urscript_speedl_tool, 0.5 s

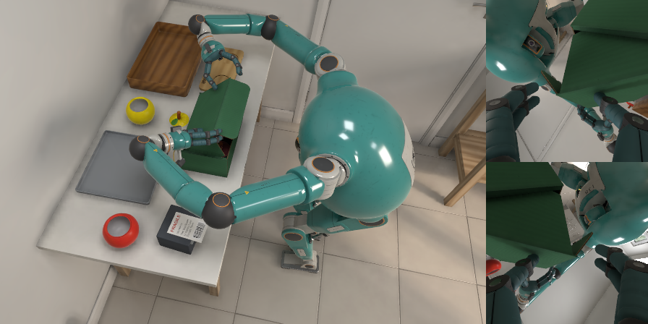R -29 959 1020, 47 35 -81, 83 -49 26, 85, tips 0 -52 146, 12 50 147, -12 51 147. L -81 961 771, 76 36 55, -65 51 56, 83, tips 0 50 145, 12 -50 147, -12 -50 147. Base. Camera 1968, 3 82 57, 100 -3 0

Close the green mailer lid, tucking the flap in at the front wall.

speedl(in_tool([-0.021, -0.005, 0.021, 0.43, -0.36, 0.39]), a=5) # right
rq_move(82) # right
set_thumb([0.000, 0.000, 0.000]) # right
set_index([0.000, 0.000, 0.000]) # right
set_middle([0.000, 0.000, 0.000]) # right
speedl(in_tool([-0.021, 0.003, 0.021, -0.41, -0.35, -0.39]), a=5) # left
rq_move(86) # left
set_thumb([0.000, 0.005, -0.001]) # left
set_index([0.000, 0.000, 0.000]) # left
set_middle([0.000, 0.000, 0.000]) # left
set_base([0.000, 0.000, 0.000])
